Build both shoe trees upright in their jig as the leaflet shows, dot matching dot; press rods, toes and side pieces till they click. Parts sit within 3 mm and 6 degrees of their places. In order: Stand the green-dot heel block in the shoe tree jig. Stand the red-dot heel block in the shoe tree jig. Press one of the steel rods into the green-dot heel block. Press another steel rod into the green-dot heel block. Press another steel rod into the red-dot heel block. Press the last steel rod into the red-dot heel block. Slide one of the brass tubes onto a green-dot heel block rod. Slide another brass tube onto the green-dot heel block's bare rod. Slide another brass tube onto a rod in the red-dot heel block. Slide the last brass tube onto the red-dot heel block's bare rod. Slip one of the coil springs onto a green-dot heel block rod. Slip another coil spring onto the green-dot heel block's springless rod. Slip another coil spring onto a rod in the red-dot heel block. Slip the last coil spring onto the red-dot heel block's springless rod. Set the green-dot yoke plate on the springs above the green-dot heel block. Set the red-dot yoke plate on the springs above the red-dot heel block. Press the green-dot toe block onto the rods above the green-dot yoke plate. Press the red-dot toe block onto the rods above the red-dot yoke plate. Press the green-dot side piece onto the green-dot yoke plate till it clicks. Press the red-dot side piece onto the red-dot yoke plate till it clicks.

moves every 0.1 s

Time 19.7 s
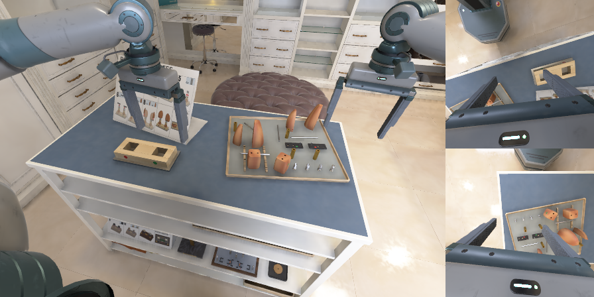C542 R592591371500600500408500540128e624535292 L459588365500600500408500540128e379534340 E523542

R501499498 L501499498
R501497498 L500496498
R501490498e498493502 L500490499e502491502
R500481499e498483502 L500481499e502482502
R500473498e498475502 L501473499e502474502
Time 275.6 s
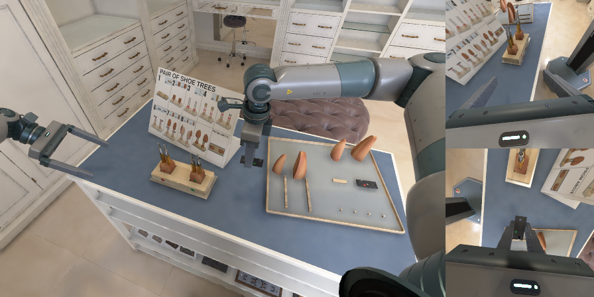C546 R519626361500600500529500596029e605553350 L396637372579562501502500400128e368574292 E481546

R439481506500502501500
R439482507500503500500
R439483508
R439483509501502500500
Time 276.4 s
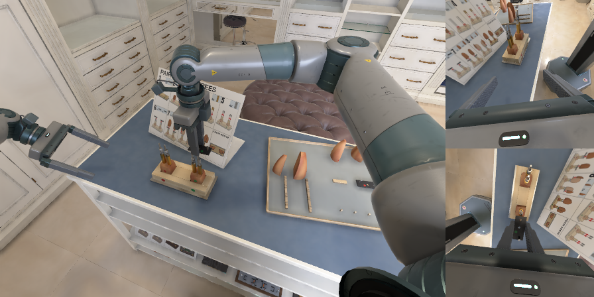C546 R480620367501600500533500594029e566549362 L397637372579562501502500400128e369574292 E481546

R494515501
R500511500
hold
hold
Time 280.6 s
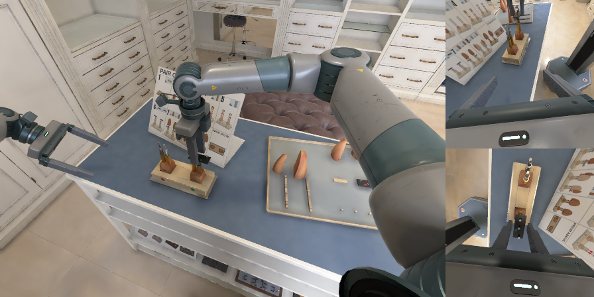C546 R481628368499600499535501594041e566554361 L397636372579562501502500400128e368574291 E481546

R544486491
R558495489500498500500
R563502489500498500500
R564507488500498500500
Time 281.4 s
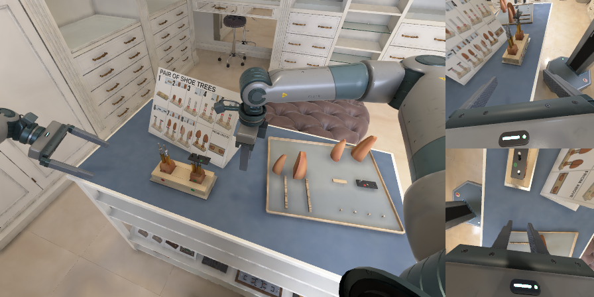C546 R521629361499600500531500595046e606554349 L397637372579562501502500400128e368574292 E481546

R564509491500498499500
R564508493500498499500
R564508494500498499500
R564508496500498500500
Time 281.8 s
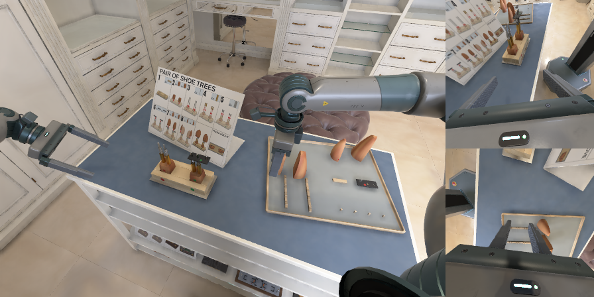C546 R541632359500600500528500596048e626555335 L396636372579562501502500400128e368574292 E481546

R564508497500498500500
R563508498500498499500
R563508499500498499500
R563508500500498499500
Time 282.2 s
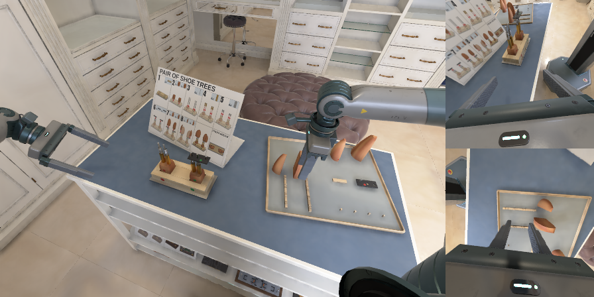C546 R567635358499600500525500597048e642555318 L396636372579562501502500400128e368574292 E481546

R564508501500498500500
R563507503500498500500
R564508503500498499500
R563508505500498499500
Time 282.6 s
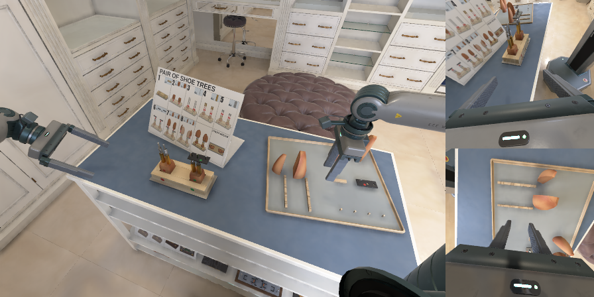C546 R590639359499600500523500597048e651554301 L396636372579562501502500400128e368574292 E481546

R563508505500498499500
R562507507501498499500
R563507507501498499500
R563508508501498500500e505499482
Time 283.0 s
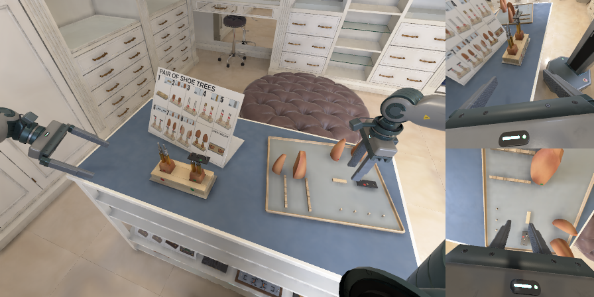C546 R613642362500600500520500598048e656552291 L396636372579562501502500400128e368574292 E481546

R562509508500498500500e504502487 Le504502503
R555513507500498499500
R545517507
R528519503501499499500
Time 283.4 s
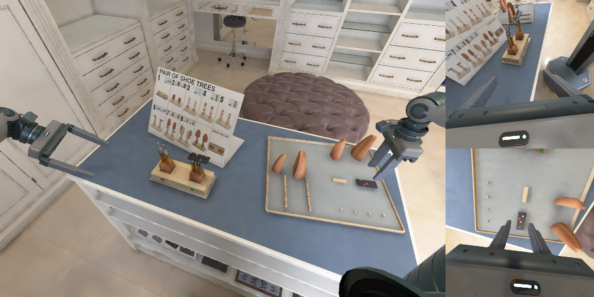C546 R632646364499600499518501598048e657552287 L396636372579562501502500400128e368574292 E481546

R512517501
R502511499
R500506499
hold
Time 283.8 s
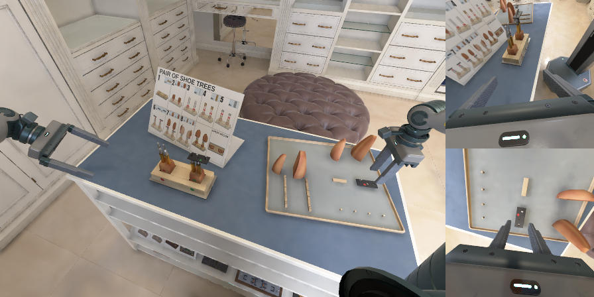C546 R637652365500600500517500598048e657553288 L396636372579562501502500400128e368574292 E481546

hold
hold
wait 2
R498498499
R497498498
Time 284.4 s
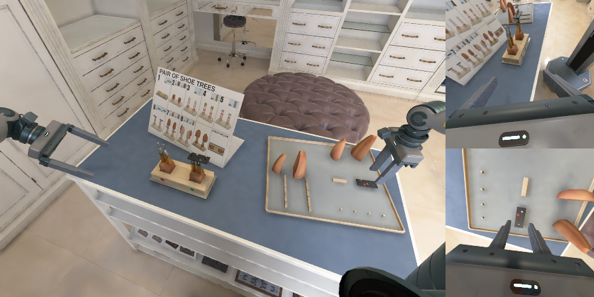C546 R637652365500600500517500598048e657553288 L396636372579562501502500400128e368574292 E481546

hold
hold
R499498499
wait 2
R500507499
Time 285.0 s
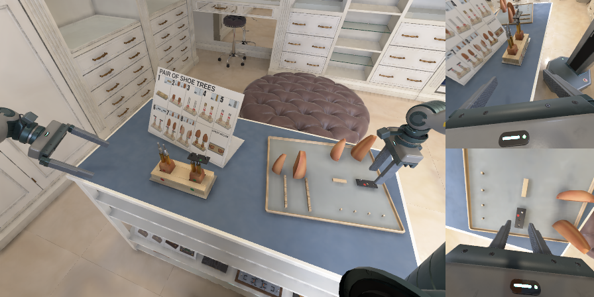C546 R637652365500600500517500598048e657553288 L396636372579562501502500400128e368574292 E481546

R500517499500501500500
R500526499
R500529499
R499524499
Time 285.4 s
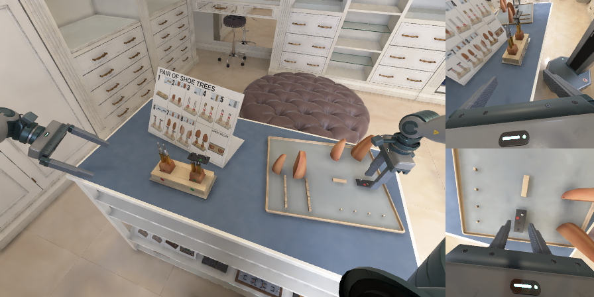C546 R637662365500600500518500598048e655554291 L396636372579562501502500400128e368574292 E481546

R499517499
hold
R499502498
hold
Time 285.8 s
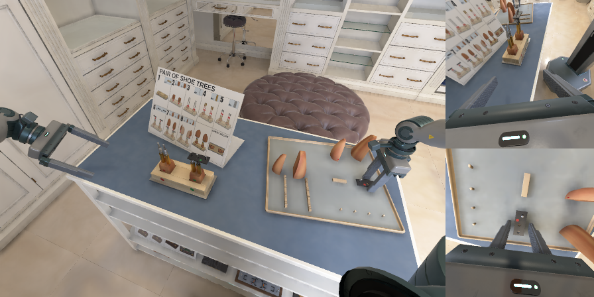C546 R637665365500600500518500598048e655555293 L396636372579562501502500400128e368574292 E481546

hold
hold
R500499499500500500470
hold
hold
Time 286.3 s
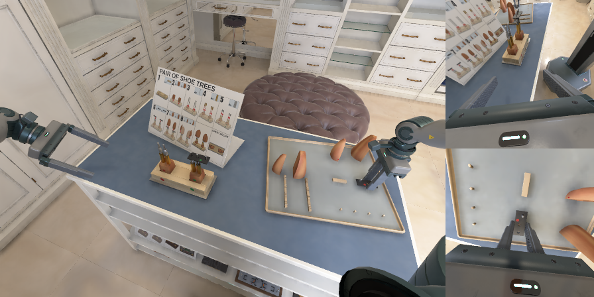C546 R637665365500600500518500598029e655555293 L396636372579562501502500400128e368574292 E481546

R499498499
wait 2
R500488499
R498476499
R490463498
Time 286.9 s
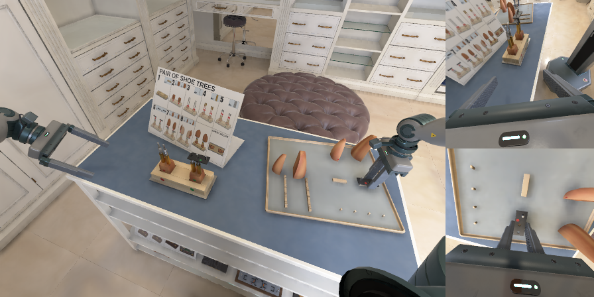C546 R637662365500600500518500598029e655554291 L396636372579562501502500400128e368574292 E481546

R478457497
R461462497500501500500
R448472496500502500500
R439480495499502500500
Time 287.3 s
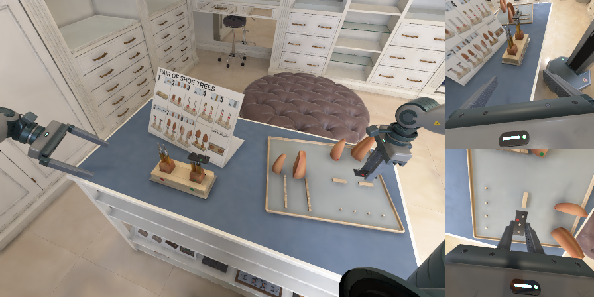C546 R625649365500600501519499598029e656553290 L396636372579562501502500400128e368574292 E481546

R436483495499502500500
R435485495499502500500
R436485495500502500500
R436485495500502501500
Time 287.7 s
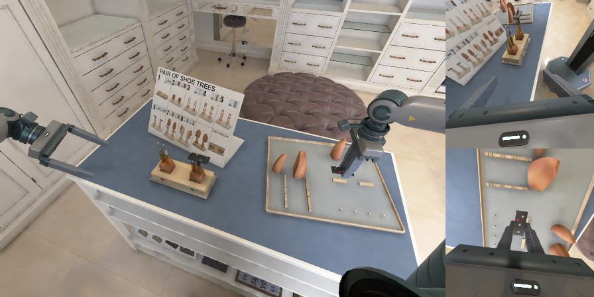C546 R602643363501600500522500598029e653554298 L396636372579562501502500400128e368574292 E481546

R435485495500502501500e481502538
R435485496500502501500e477499543
R435485498500502500500
R436484499500502500500
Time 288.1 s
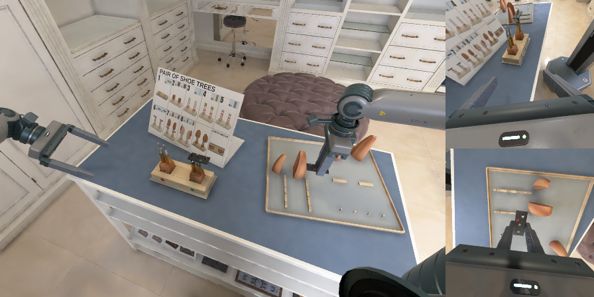C546 R579639363500600500525500597029e645554312 L396636372579562501502500400128e368574292 E481546

R436484499500502500500
R435485499500502501500
R435485500500502501500
R436485501500502500500
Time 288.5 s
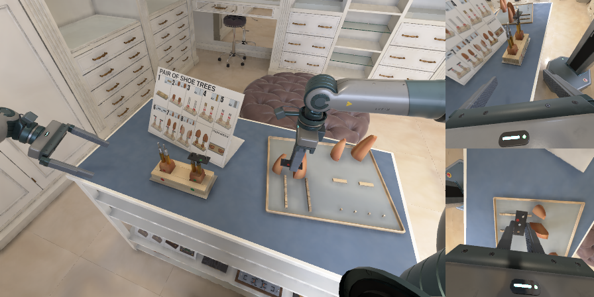C546 R556633363500600500527500596029e633554329 L396636372579562501502500400128e368574292 E481546

R436485503500502500500e450497545
R436485503500502500500e446494543
R436485504500502501500e445493539
R436485504500502501500
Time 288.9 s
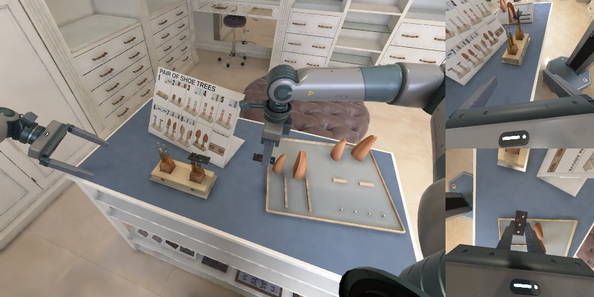C546 R533628365501600500530500595029e614552344 L396636372579562501502500400128e368574292 E481546

R436484505
R436485506501502500500
R436485507501502500500
R437485508501502500500
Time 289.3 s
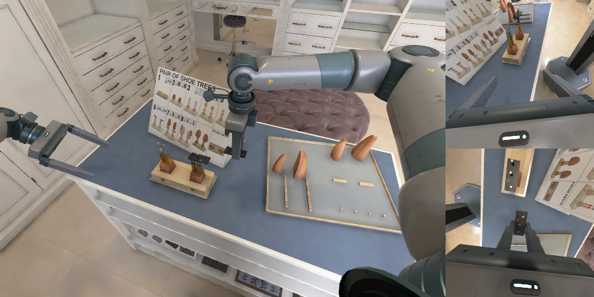C546 R509623367501600500532500595029e593551355 L397636372579562501502500400128e368574291 E481546

R437485509500502501500e437493518
R438484510500502501500e438492514
R438485511501502501500e436492511
R438485511501502501500e437492507
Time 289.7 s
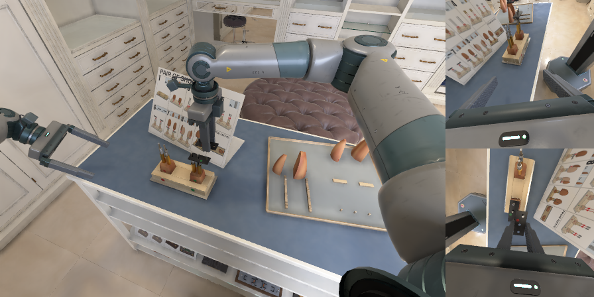C546 R487618371501600499534500594029e571548361 L397637372579562501502500400128e368574291 E481546

R437485511501502501500e435494504
R438486512501502501500e436494500
R438485513501502501500e433496497
R439490512e434496493
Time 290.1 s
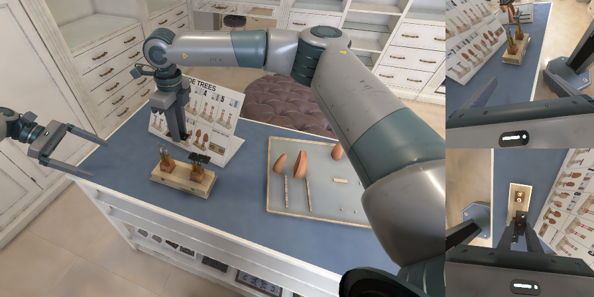C546 R464612376500600499537501593029e548544362 L397636372579562501502500400128e368574291 E481546

R442496511501502501500e436500490
R458512508e452510492
R477525505
R493528503
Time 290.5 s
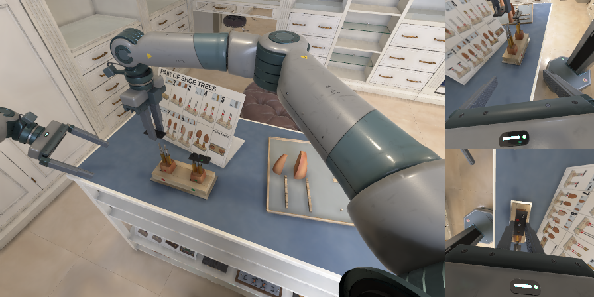C546 R448615379501600499539501592029e530547359 L397636372579562501502500400128e369573291 E481546

R501524501
R502513500
R502506499
hold
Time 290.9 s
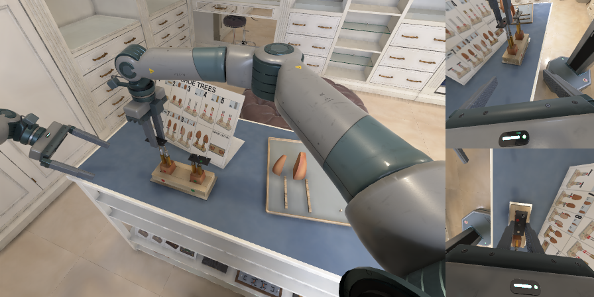C546 R446624380500600500539500592029e529552359 L397637372579562501502500400128e369575291 E481546

hold
hold
hold
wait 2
R503499499
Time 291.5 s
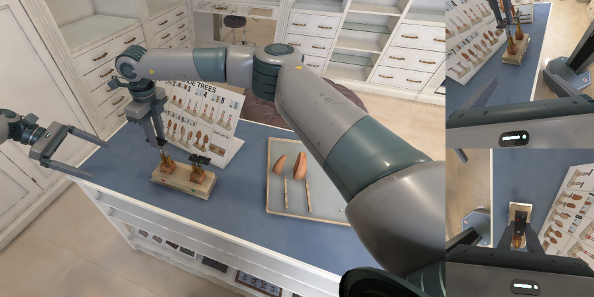C546 R447624380500600500539500592029e530552359 L397637372579562501502500400128e369575291 E481546

R504500499
hold
hold
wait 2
R502500500501500499500
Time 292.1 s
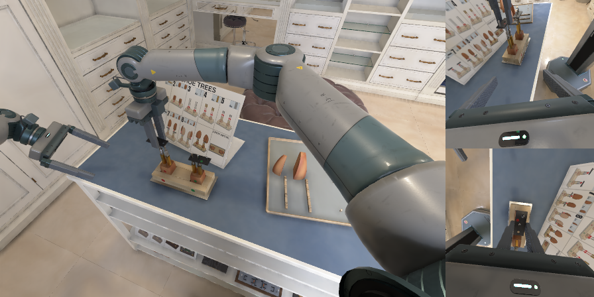C546 R447624380500600500539500592029e530552359 L397637372579562501502500400128e369575291 E481546

R502501500
R502503500501500499500
R502504500
R502504499
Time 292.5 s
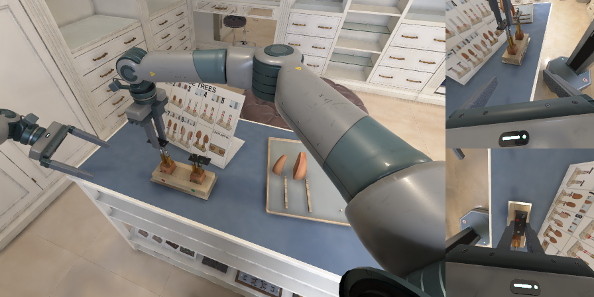C546 R448625380501600501539499592029e530552359 L397637372579562501502500400128e369575292 E481546

R502504499
R502504499
R502504499
hold
